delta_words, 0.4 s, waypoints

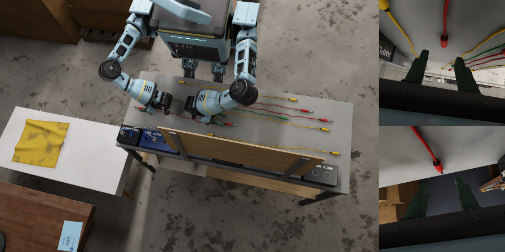R -425 1386 663, -74 64 19, -24 1 -97, 44. L 22 1387 556, 74 65 -18, 25 -2 97, 44. Base. Camera 1441, -11 93 35, 99 11 0

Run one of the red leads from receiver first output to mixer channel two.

R left 8 down 8 away 3 tipaway 0 close 20 L right 11 down 7 near 2 ccw 3 close 20 B500500500
